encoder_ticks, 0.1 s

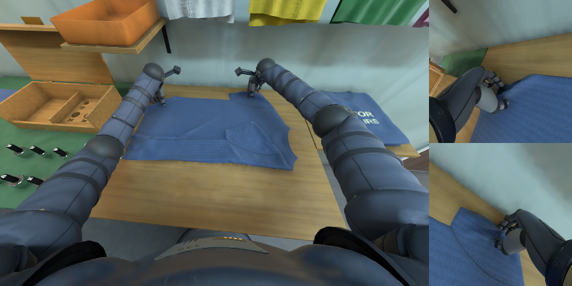R joints 74 23 -69 49 48 -60 37, 770 -228 815, 0 0 -100, 99 -14 0, 18, tips 16 34 121, 21 66 124, 4 70 124, -13 68 122, -28 70 109. L joints 60 16 -39 61 10 -87 57, 729 240 821, 0 0 -100, -80 -59 0, 34, tips 15 -23 124, 21 -71 125, 4 -72 125, -12 -70 121, -28 -71 109. Torso joints 590. Base. Head -3 54. Camera 123 -4 1291, 58 -3 -81, -5 -100 0
2889,2305,1264,2605,2591,1365,2474,18,16,34,121,21,66,124,4,70,124,-13,68,122,-28,70,109,2728,2225,1610,2741,2166,1063,2697,34,15,-23,124,21,-71,125,4,-72,125,-12,-70,121,-28,-71,109,590,0,0,2048,2016,2668

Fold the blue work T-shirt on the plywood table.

2889,2304,1264,2603,2592,1366,2473,13,16,36,121,21,63,124,4,67,124,-13,65,122,-28,67,109,2729,2225,1610,2740,2166,1064,2697,30,15,-27,124,21,-68,125,4,-71,125,-12,-66,121,-28,-68,109,590,0,0,2048,2017,2668
